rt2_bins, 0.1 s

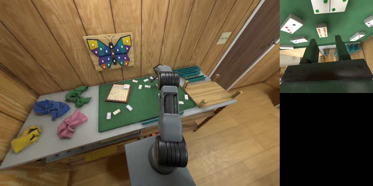R 622 -282 76, 5 -47 -88, 99 11 0, 42. Base. Camera 15 144 689, 64 -19 -75, -28 -96 0

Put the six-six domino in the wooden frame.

0 126 119 125 128 128 122 142 128 128 128
